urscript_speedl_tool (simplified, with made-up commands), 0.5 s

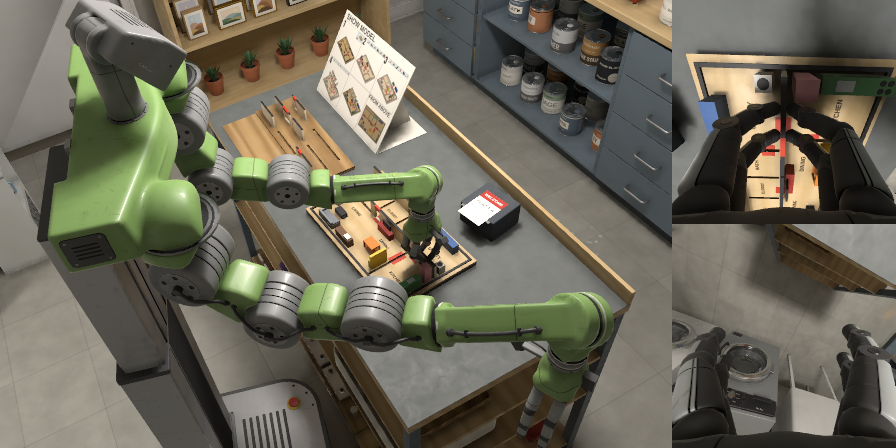R 271 1055 531, 0 100 0, 61 0 79, 126, tips 18 -74 147, 18 74 147, -18 74 147, -18 -74 147. L 99 1286 1076, 0 100 1, -85 0 -52, 5, tips 18 10 146, 18 -12 146, -18 -11 146, -18 10 147. Base. Camera 1353, -7 73 68, 100 10 0

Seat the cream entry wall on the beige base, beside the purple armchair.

right: speedl(in_tool([0.000, 0.000, 0.000, 0.00, 0.00, 0.00]), a=5)
right: rq_move(0)
right: set_thumb([0.000, 0.000, 0.000])
right: set_index([0.000, 0.000, 0.000])
right: set_middle([0.000, 0.000, 0.000])
right: set_ring([0.000, 0.000, 0.000])
left: speedl(in_tool([-0.021, 0.003, -0.049, 0.00, 0.00, 0.00]), a=5)
left: rq_move(224)
left: set_thumb([0.000, 0.010, 0.000])
left: set_index([0.000, -0.009, 0.000])
left: set_middle([0.000, -0.009, 0.000])
left: set_ring([0.000, 0.014, 0.000])
set_base([0.000, 0.000, 0.000])
